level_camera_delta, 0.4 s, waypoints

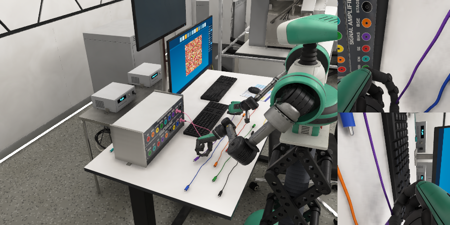R 364 999 1758, 20 72 66, -96 0 28, 0, tips 18 40 105, 19 54 107, 7 45 65, -10 42 58, -21 41 53. L 104 999 1326, -34 73 -60, 87 0 -49, 0, tips 18 -40 107, 23 -50 108, 7 -44 64, -9 -41 57, -21 -40 52. Base. Camera 1031, -3 48 88, 100 6 0

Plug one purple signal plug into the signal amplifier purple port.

R470475487493489495500t500502499i500498499m500500500r500500499l500500500 L485481509498517501501t500492495i498506496m500500499r499498499l500499499 B500500500
